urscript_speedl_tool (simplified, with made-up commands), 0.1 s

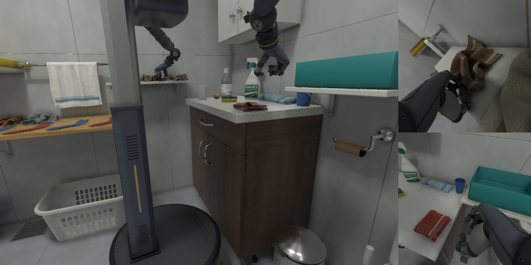R 245 -2 748, -16 87 47, 94 0 33, 16, tips 17 25 107, 17 68 108, 7 44 74, -10 40 66, -22 39 59. L -280 4 1463, -11 99 1, 99 11 -12, 0, tips 19 -40 105, 20 -54 106, 6 -45 63, -10 -42 57, -22 -42 51. Base. Camera 1000, -1 26 97, 100 3 0

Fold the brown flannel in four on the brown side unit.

right: speedl(in_tool([0.000, 0.000, 0.000, 0.00, 0.00, 0.00]), a=5)
right: rq_move(211)
right: set_thumb([0.000, 0.000, 0.000])
right: set_index([0.000, 0.000, 0.000])
right: set_middle([0.000, 0.000, 0.000])
right: set_ring([0.000, 0.000, 0.000])
right: set_little([0.000, 0.000, 0.000])
left: speedl(in_tool([0.000, 0.000, 0.000, 0.00, 0.00, 0.00]), a=5)
left: rq_move(255)
left: set_thumb([-0.006, -0.010, -0.005])
left: set_index([-0.007, 0.008, -0.010])
left: set_middle([0.000, 0.000, 0.000])
left: set_ring([0.000, 0.000, 0.000])
left: set_little([0.000, 0.000, 0.000])
set_base([0.000, 0.000, 0.00])
